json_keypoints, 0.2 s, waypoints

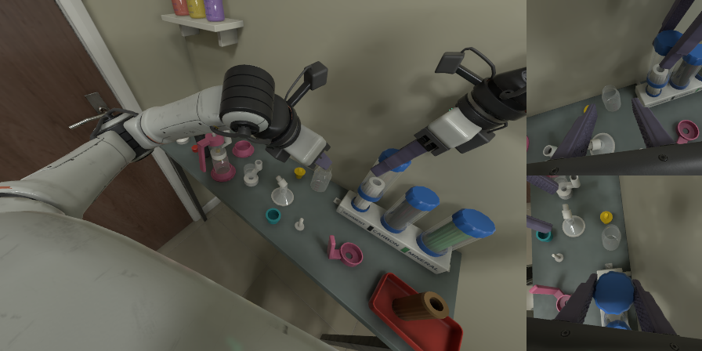R 531 -117 213, 18 29 -94, 85 -53 0, 58. L 481 46 222, 61 -33 -72, -48 -88 0, 60. Base. Camera 142 32 507, 61 27 -75, 40 -92 0
{"right": {"points": [509.4, -151.8, 325.6, 497.8, -96.5, 212.8, 563.8, -137.6, 212.7]}, "left": {"points": [407.2, 85.9, 308.2, 461.5, 11.0, 222.0, 499.7, 81.2, 222.1]}, "base": [0.0, 0.0, 0.000]}

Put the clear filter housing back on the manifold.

{"right": {"points": [509.6, -151.6, 297.5, 502.2, -98.7, 184.7, 559.8, -134.6, 184.6]}, "left": {"points": [407.2, 85.9, 308.1, 461.6, 11.0, 221.9, 499.7, 81.3, 221.9]}, "base": [-0.1, 0.0, 0.000]}
